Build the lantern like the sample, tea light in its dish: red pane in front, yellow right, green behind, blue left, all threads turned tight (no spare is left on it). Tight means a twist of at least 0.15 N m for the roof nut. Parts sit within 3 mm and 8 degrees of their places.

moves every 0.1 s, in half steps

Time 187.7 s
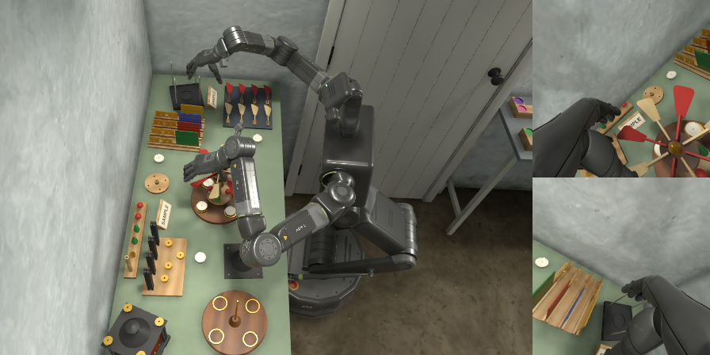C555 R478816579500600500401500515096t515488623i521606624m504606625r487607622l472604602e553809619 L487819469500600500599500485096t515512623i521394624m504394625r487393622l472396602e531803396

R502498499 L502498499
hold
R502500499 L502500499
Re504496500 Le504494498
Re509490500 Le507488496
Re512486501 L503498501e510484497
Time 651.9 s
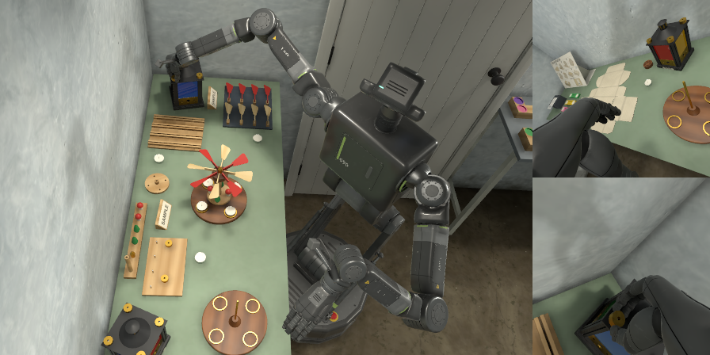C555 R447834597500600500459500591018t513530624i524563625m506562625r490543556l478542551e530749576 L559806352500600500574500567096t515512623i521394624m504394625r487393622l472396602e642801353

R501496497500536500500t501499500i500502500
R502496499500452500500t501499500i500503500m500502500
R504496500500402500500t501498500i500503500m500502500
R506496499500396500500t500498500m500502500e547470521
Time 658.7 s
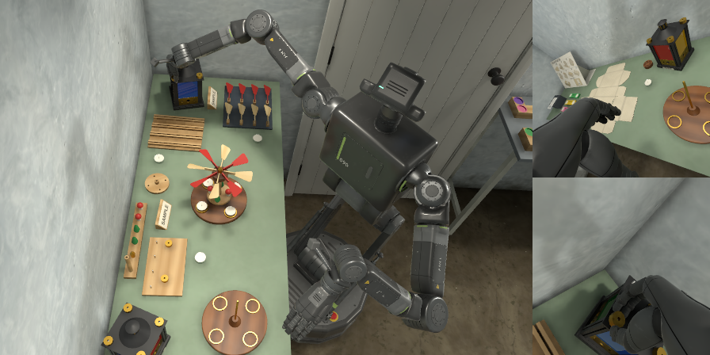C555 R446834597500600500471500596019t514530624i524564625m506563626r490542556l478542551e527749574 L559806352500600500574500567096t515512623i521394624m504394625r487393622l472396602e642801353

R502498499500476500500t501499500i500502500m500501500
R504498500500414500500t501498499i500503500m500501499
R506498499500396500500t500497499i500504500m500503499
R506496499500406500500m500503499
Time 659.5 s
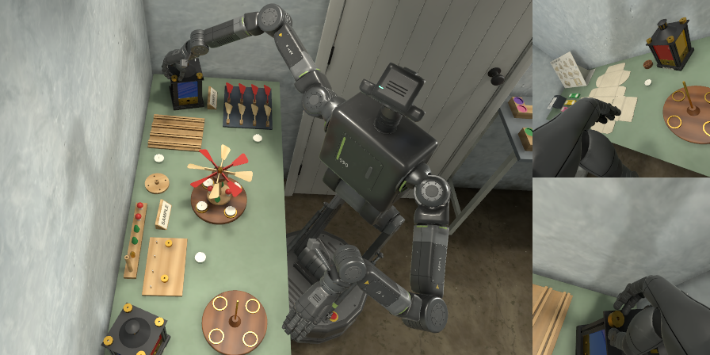C555 R447834598500600500404500528028t514525624i524568625m506568625r490541559l478540553e537746580 L559806352500600500574500567096t515512623i521394624m504394625r487393622l472396602e642801353

R504498498500440500500l500500504
R501498497500436500500t501500500r500499505l501499505
R501498497500430500500t501505500i500496500m500496500r500500503
R498498496500424500500
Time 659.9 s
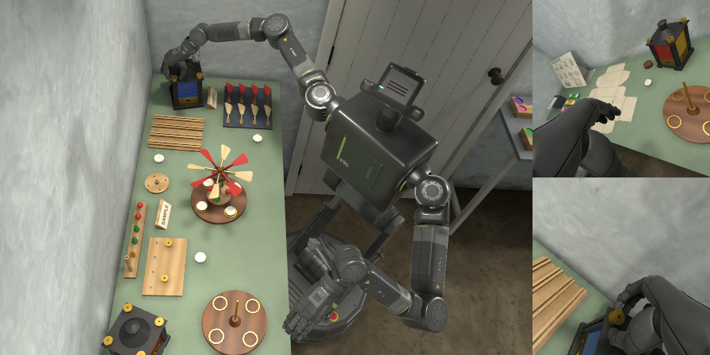C555 R447834598501600500401501483024t515527624i524567625m506566625r490540565l479539559e542761585 L559806352500600500574500567096t515512623i521394624m504394625r487393622l472396602e642801353

R499498498501422502500i500496500m500495500r500500501
R500498496501424502500t499500500i499499500m501500500
R501496497501438502500t500508498i499496499m500497499r500500499l500500499
R501496497502488499500t502518494i498490497m500493497r500500497l500500497
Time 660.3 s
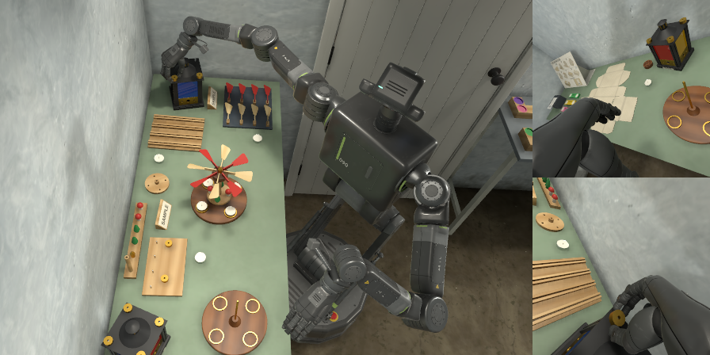C555 R446834598500600499417499444020t515530624i524565625m506564625r490540566l479539559e532771580 L559806352500600500574500567096t515512623i521394624m504394625r487393622l472396602e642801353

R503496496502536499500i499491497
R505494497502566499500t502521492i499491497m500492496r500500497
R504494498501576502500t502519493m500493497r500500497l501501498
R501492497501578502500t503521492i498488496m500491496l501501498
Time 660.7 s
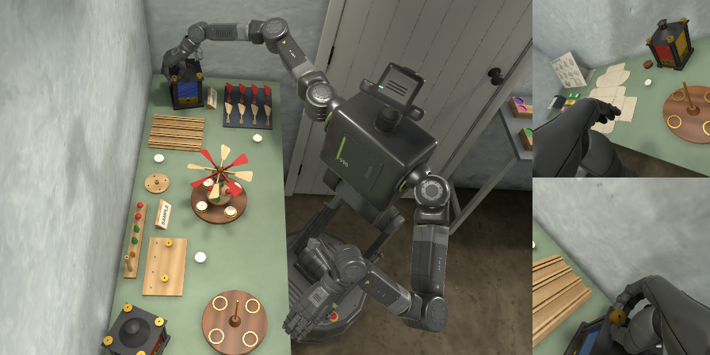C555 R447835598501600500403501475016t515533623i524564625m506563624r490540562l479539556e541765585 L559806352500600500574500567096t515512623i521394624m504394625r487393622l472396602e642801353

R500492496501572502500t503523491i498487496m499489495r500500497l501501498
R500492496501566502500t504524490i497486495l500500498
R500492496501562502500r500501497l500500498
R498492496498558501500t504525490i497485495m500489495l500500498
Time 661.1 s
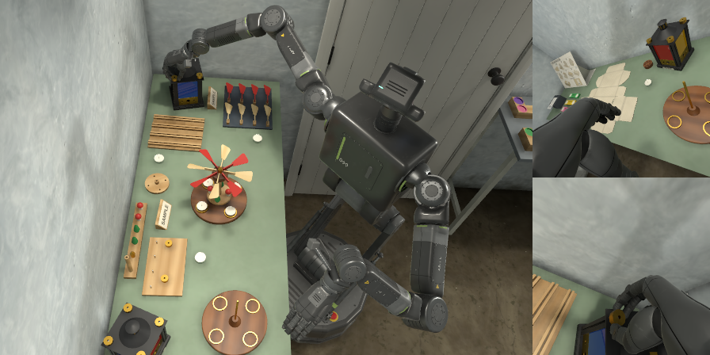C555 R447834597500600501404500527015t515533623i524564625m505561624r490541558l479540553e540750582 L559806352500600500574500567096t515512623i521394624m504394625r487393622l472396602e642801353

R498494496498558501500t504524491i498486496m500489496r500501498l500501498
R500494496498560501500t503522492i498487496m500491497r500501498
R501494497500570500500t503521493i498489497m500492497
R499494498500584500500t503517494i498490497m501493497r500501499l500501499e470510484
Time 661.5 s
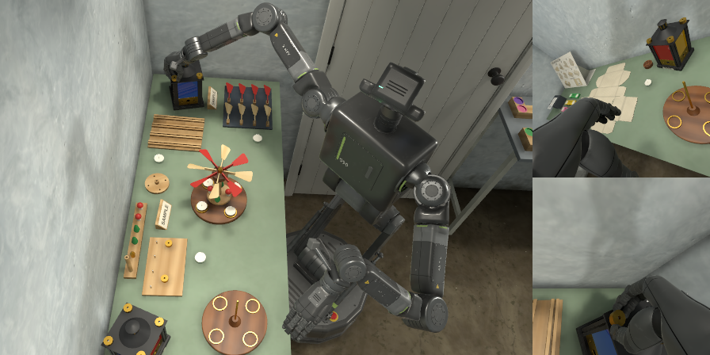C555 R447834597500600500424500565015t513532624i524563625m505561625r490542556l478541551e532742576 L559806352500600500574500567096t515512623i521394624m504394625r487393622l472396602e642801353

R499494498500598500500t502510497i499495498m500496498
R499494498501610502500t501501500i500499500m500499500r500500501l500500501
R501494497500576500500t501500500i500501500m499500500l500499501
R501494497502494499500t502500500i500502500m500501500
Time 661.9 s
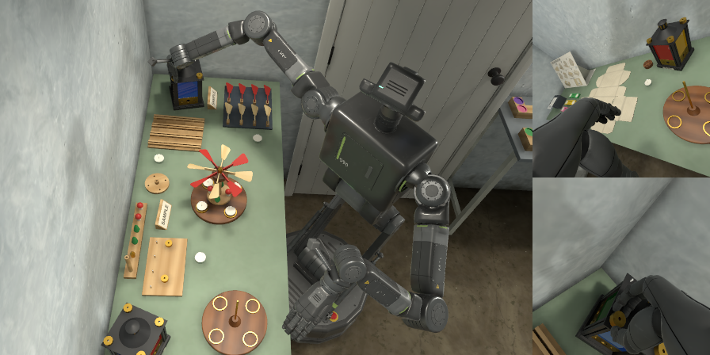C555 R446834597500600500470500595019t512530624i524564625m505563625r490542557l478541552e525750573 L559806352500600500574500567096t515512623i521394624m504394625r487393622l472396602e642801353

R504496498501424497500t502499499i500503500m500502499
R506496499500402500500t501498499i500504500m500502499
R504498500498406501500t500497499m500503499
R503498501498420501500i500501500
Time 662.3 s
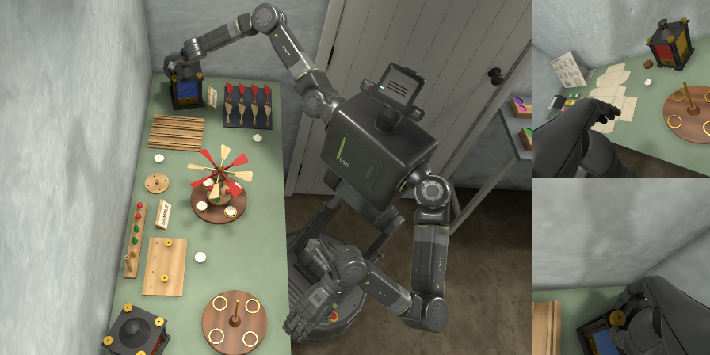C555 R447834597500600500419500558025t514528623i524568625m505566624r490542557l478541552e532743576 L559806352500600500574500567096t515512623i521394624m504394625r487393622l472396602e642801353

R501496502500434500500t500498500m500501500
R500496500500442500500t501499501m501501501r500500503l500500502
R500498500500444500500t501499501r500499504l500499503
R502498499501444502500i500501500
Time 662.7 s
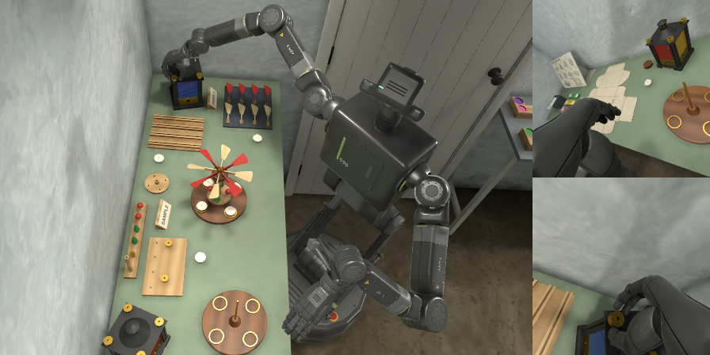C555 R447834598500600500402500522027t515526624i524568625m506568625r490541560l478540554e538748581 L559806352500600500574500567096t515512623i521394624m504394625r487393622l472396602e642801353

R504498498502440499500r500498504l501498504
R501498497502434499500
R498498496500426500500r500499503l501499503
R498498496500422500500t500503500i500496500m500496500r500501503l500500503
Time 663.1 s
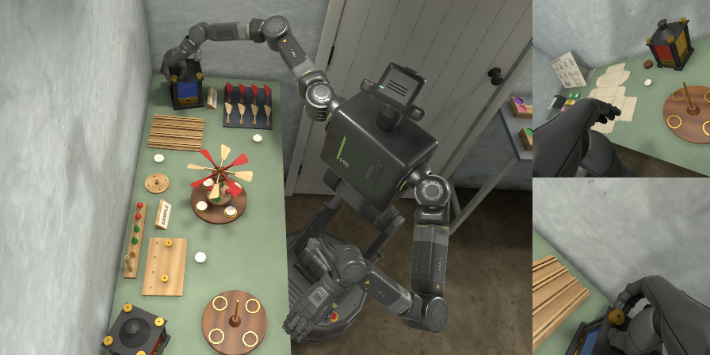C555 R447834598500600500403500476028t515526624i524568625m506568625r490539564l479539558e541763585 L559806352500600500574500567096t515512623i521394624m504394625r487393622l472396602e642801353

R498498496501424502500t500504500i500495500m500495500
R500498496501426502500
R500494496501446502500t500503500i500501500m500497500
Rt500501500i499498500m500499500
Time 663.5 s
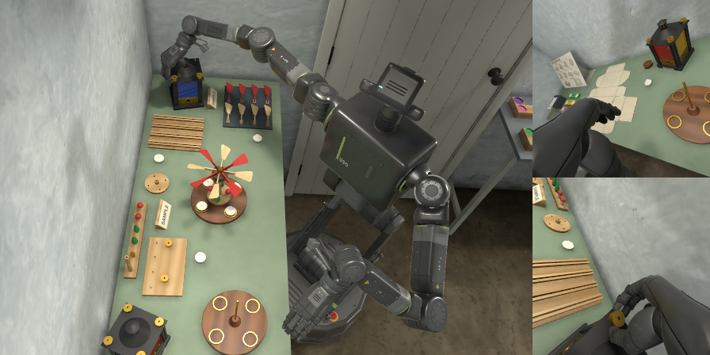C555 R446834597499600500421499439021t515529624i524565625m506563625r490541566l478539560e530771579 L559806352500600500574500567096t515512623i521394624m504394625r487393622l472396602e642801353

R504494498502494499500t501514496i499492498m500493497r500500498l501501498
Rt502524492i498487496m500489495r500500497
Rt502520493i499490496m500490495l501501497
R504498498500508500500t502522492i498488496m500487495r500500497
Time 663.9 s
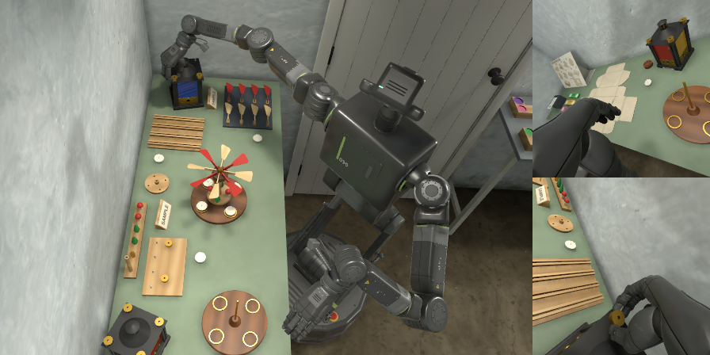C555 R446834598500600500422500437016t516531624i524563625m506562625r491541563l479540557e528771578 L559806352500600500574500567096t515512623i521394624m504394625r487393622l472396602e642801353

R504498498500532500500t502523491i498487496r499500497l500500498
R504496498500556500500t501518494i498490497m499490496l500500498
R504496498502570499500t502517495i498491498r500500497l500500498
R504496498500572500500l500501498
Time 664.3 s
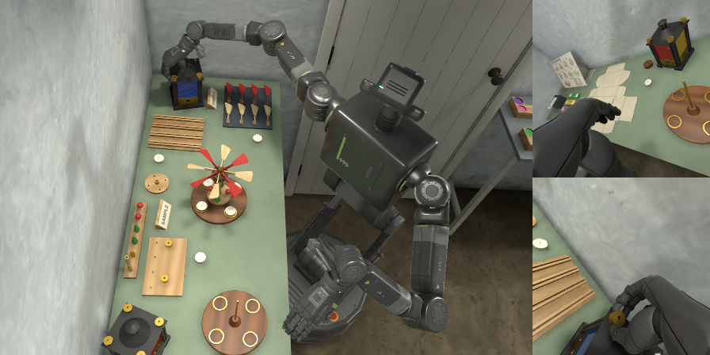C555 R447834597501600500405501470016t514532624i524563625m506562625r490540560l479540555e539767584 L559806352500600500574500567096t515512623i521394624m504394625r487393622l472396602e642801353

R501496497501568502500r500501497l500501498
R501496497501562502500t503515495i498491497m500491496l500501498
R501496497501560502500t503510497i498494498m501495498r500501498l500501498
R502496499500556500500t503506499i499496499m501497499r500501498l500501498
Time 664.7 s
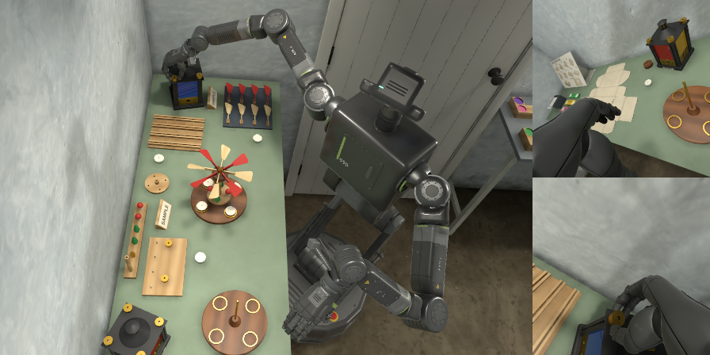C555 R447834597500600501401500513016t514531624i524563625m506562625r490541557l478541552e542755584 L559806352500600500574500567096t515512623i521394624m504394625r487393622l472396602e642801353

R501496497500554500500t503507498m500496498
R501496497500554500500t503506498r499501499e458438461
R501496497498556501500i499496499m500496499
R501496497498558501500
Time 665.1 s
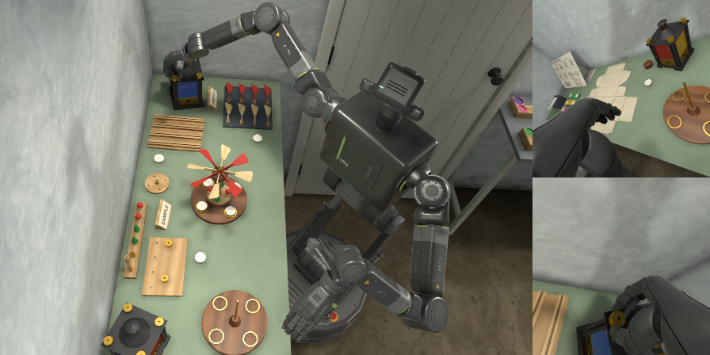C555 R447834597500600500412500548017t514530624i524562625m506563625r490542556l478542551e534743577 L559806352500600500574500567096t515512623i521394624m504394625r487393622l472396602e642801353

R501496497500568500500t502503499i499498499m500498499
R502498499500584500500t500500501i500501500m500499499r501500500
R502498499500554500500t500499500i500501500m500500499
R503498496500484500500t501499500i500502500m500502500
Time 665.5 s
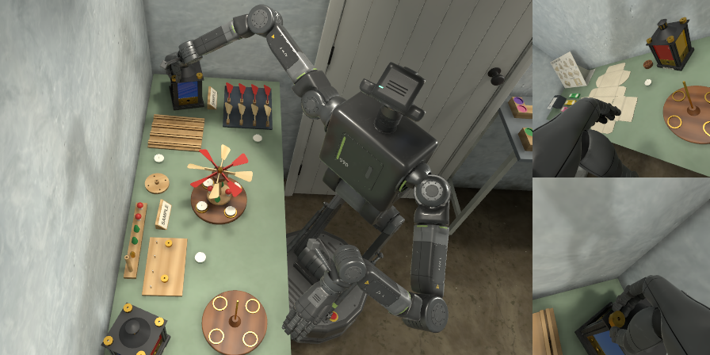C555 R447834597500600500437500578020t513529624i524563625m506564625r490542556l478542551e529742573 L559807352500600500574500567096t515512623i521394624m504394625r487393622l472396602e642801353

R504498498500436500500t501498500i500503500m500502500
R504496500501428502500t501497500i500503500m500503500
R503496501501438502500i500503500m500503500
R500496500500444500500
